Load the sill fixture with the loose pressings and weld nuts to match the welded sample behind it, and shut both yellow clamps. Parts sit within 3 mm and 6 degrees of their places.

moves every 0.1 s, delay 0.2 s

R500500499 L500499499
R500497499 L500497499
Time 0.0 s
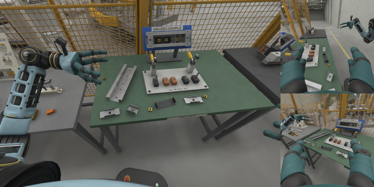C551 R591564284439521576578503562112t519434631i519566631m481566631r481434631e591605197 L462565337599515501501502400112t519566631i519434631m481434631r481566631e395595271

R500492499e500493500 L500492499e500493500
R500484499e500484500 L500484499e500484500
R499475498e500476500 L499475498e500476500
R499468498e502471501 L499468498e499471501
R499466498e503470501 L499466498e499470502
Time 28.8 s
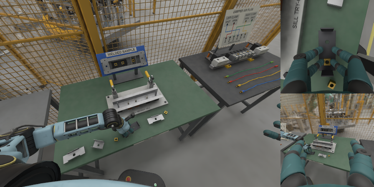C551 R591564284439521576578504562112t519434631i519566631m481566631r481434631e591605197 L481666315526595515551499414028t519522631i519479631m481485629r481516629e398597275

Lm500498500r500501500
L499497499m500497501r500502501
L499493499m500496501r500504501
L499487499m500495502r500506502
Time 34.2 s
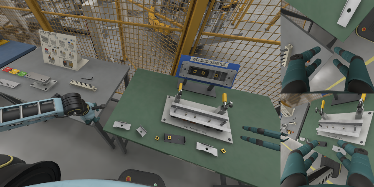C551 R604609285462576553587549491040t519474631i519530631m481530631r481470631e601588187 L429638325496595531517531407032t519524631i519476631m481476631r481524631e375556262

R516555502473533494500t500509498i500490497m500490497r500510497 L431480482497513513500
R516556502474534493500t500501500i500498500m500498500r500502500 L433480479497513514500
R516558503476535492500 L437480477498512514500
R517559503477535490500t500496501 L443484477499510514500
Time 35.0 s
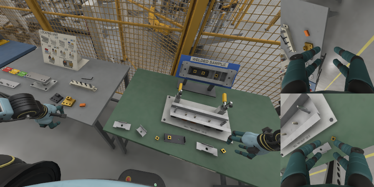C551 R614644286496598517558516420031t519477631i519524631m481524631r481476631e615580201 L390628315478593530485528405032t519524631i519476631m481476631r481524631e377527246

R507525500496510494500
hold
hold
hold
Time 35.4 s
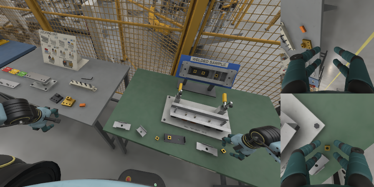C551 R619659286509599504538500407031t519476631i519524631m481524631r481476631e618581211 L385629312474591531481527406032t519524631i519476631m481476631r481524631e378525245

R500500500
hold
hold
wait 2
R500505499
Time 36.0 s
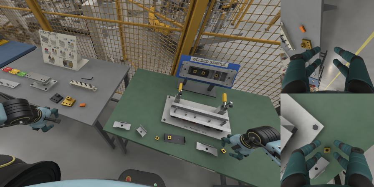C551 R619660286510599504537500407031t519476631i519524631m481524631r481476631e618582211 L385629312474592531481527406032t519524631i519476631m481476631r481524631e378525245

R500509499
R500514500500500501500
R500517500
R500516500
R500514500500500500500
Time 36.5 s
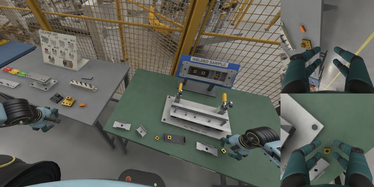C551 R619663286509599504537500407031t519476631i519524631m481524631r481476631e617584212 L385629312474592531481527406032t519524631i519476631m481476631r481524631e378525245

hold
hold
hold
hold
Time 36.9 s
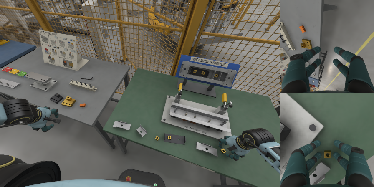C551 R619667287509600504537500407031t519476631i519524631m481524631r481476631e616586213 L385629312474592531481527406032t519524631i519476631m481476631r481524631e378525245

R500501499t500505500i500495500m500495500r500505500
hold
Rt500505500i500494500m500494500r500506500
Rt500505500i500494500m500494500r500506500
Rt500505500i500495500m500494500r500505500
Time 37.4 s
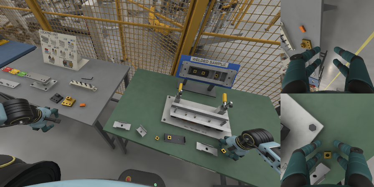C551 R619667287509600504537500407023t519480631i519520631m481521631r481479631e616586213 L385629312474592531481527406032t519524631i519476631m481476631r481524631e378525245

Rt500501500i500498500m500498500r500502500
Rt500504499i500493498m500493498r500507498
Rt500507497i500487495m500487495r500513495
R500499500t500512495i500481492m500480492r500520492
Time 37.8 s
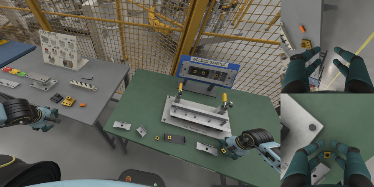C551 R619667287509600504537500407015t519484631i519516631m481517631r481483631e616586213 L385629312474592531481527406032t519524631i519476631m481476631r481524631e378525245

R499488500i500485493
R496475500501499500500t500504498i500493496m500484493r500516493
R485463502502498499500t500494503i500510504m500499500r500501500e507484495
R471457506504496497500e506486495
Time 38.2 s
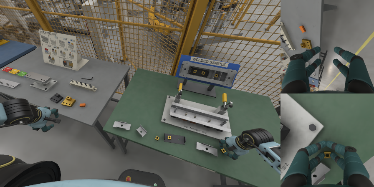C551 R619667287509600504537500407000t519492628i519504627m481515631r481485631e616586213 L385629312474592531481527406032t519524631i519476631m481476631r481524631e378525245

R454462510506495497500m500498501e501497499
R440472513509494497500r500502500
R431484515511493498500m500496500r500503500
R427492516512492499500m500495499
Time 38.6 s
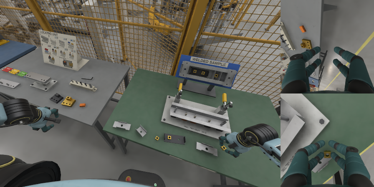C551 R610654289512599509541503409010t519486631i519512631m481517632r481484631e618582212 L385629312474591531481527406032t519524631i519476631m481476631r481524631e378525245

R425498517512492502500r500504499
R425501517511492504500m500495498r500505499
R425503518509492506500m500495498
R425503518507492506500e466542519
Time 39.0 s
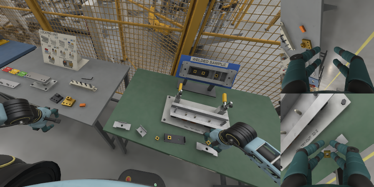C551 R590651294512597520547512413011t519486631i519513631m481516632r481484632e615589214 L385629312474592531481527406032t519524631i519476631m481476631r481524631e378525245

R425503518504491507500m500494498r500506498e462541526
R425503518500492506500e459538533
R425503518497492505500r500507497e463530547 Le499503498
R424503519494493503500m500494497e467520561
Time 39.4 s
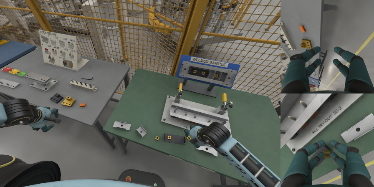C551 R566653300505596529554522418011t519486631i519513631m481515632r481484632e605602220 L385629312474591531481527406032t519524631i519476631m481476631r481524631e378525245

R424503518491493500500r500507497e467510572
R425503518489494498500m500493497r500507497e463502578
R426503518488494495500r500508497e456494580
R427503518489495494500e450486578
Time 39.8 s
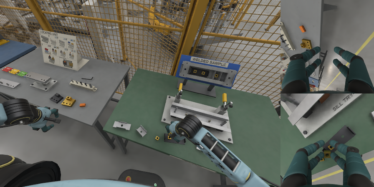C551 R539654307500598522560518422011t519486631i519513631m481516631r481485631e591610243 L385629312474592531481527406032t519524631i519476631m481476631r481524631e378526245

R430502517490495494500m500492497e448478572
R436502515492496494500r500508497e449473562
R450504512m500491497e460475546
R465507508498498498500r500509497e472480531
